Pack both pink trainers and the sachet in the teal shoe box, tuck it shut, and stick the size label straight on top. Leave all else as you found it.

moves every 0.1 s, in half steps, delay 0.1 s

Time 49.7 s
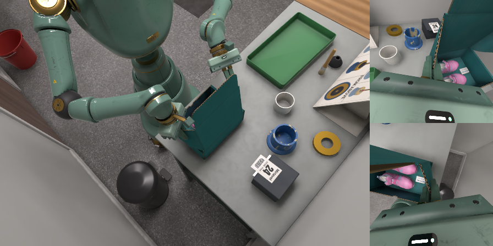C566 R472721332528594482466492406002e385678346 L517722376536551422408507463002e510710488

R502510522498538483500 L480506499484462496500
R502510522498536483500 L480508499484464496500
R502512522497536480500 L480510499483464498500
R500514521495534479500 L482512500482466495500
R494520520490524477500 L484516505479478489500
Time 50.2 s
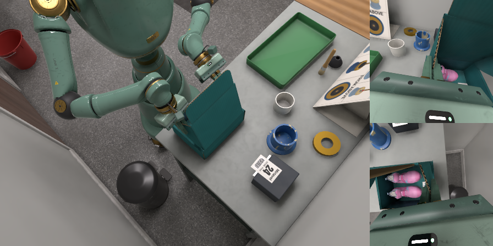C566 R472723338534589469436497424002e382683349 L512725375563538432426502433002e487719482

R486524518482512475500 L485520512478490482500
R484528514475500475500 L487524516479500475500e509502525
R483528511474494477500 L492524516480504474500
R486524506477494483500 L493520512486506479500
R488518505485494490500 L495514509492504485500
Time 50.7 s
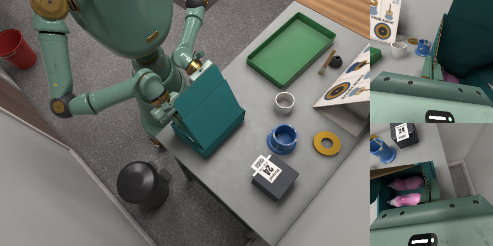C566 R470729342549573452429501429002e372691354 L508730378572511431431499428002e484721486

R492508503491496495500
L501502503499500497500
hold
hold
R500500500500500500500
